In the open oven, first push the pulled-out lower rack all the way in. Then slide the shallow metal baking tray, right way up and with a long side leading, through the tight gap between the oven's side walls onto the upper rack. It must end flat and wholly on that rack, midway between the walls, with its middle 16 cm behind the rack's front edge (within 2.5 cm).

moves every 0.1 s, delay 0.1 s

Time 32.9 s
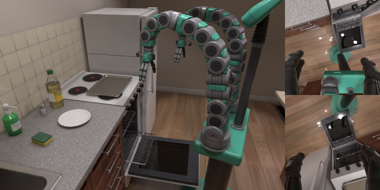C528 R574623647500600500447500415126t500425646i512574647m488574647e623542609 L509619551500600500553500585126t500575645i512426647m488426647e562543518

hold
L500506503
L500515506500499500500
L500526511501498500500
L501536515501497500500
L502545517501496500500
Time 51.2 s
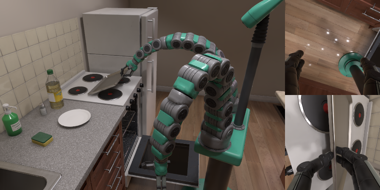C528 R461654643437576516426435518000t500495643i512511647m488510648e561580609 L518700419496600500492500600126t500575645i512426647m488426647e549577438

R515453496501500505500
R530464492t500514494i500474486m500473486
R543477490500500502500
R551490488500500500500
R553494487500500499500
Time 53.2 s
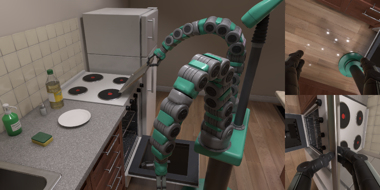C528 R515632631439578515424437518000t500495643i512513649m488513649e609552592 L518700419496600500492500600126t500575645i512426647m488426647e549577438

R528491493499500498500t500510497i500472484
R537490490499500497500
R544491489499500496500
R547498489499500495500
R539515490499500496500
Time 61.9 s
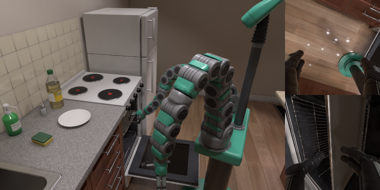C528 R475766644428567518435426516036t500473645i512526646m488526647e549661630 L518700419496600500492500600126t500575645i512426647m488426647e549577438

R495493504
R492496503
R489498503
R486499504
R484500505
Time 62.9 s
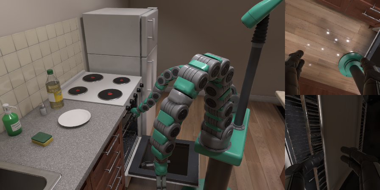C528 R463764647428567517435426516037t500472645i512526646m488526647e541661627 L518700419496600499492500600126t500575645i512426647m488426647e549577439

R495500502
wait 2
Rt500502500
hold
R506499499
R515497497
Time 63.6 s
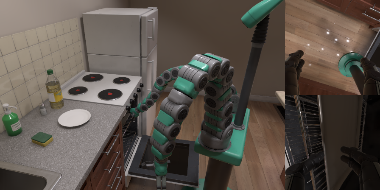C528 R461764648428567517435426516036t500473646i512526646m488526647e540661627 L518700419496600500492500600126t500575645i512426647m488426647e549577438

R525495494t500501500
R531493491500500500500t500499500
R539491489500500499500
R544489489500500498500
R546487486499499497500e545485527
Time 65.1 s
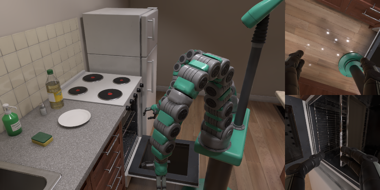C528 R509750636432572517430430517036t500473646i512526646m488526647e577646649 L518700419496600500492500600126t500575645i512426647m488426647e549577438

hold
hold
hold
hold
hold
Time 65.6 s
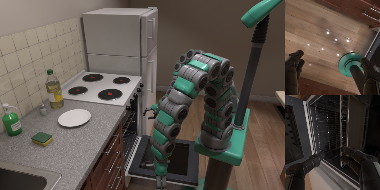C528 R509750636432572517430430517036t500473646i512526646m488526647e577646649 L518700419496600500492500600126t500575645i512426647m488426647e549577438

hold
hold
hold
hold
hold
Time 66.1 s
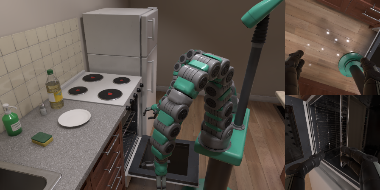C528 R509750636432572517430430517036t500473646i512526646m488526647e577646649 L518700419496600500492500600126t500575645i512426647m488426647e549577438

done
